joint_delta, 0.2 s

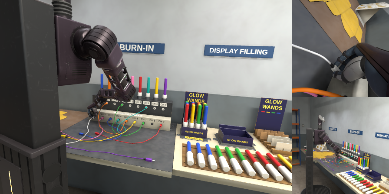R joints 47 -3 -82 67 62 -46 -46, 411 213 43, 22 5 -97, -24 97 0, 9, tips 12 28 105, 20 49 105, 3 49 106, -9 36 47, -18 35 43. Torso joints 730. Base. Camera -379 -569 421, 88 43 -20, 45 -89 5

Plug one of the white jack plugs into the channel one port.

R501508482513493513516507t501496499i500505500m499505499r500500500l501499501 B500500500
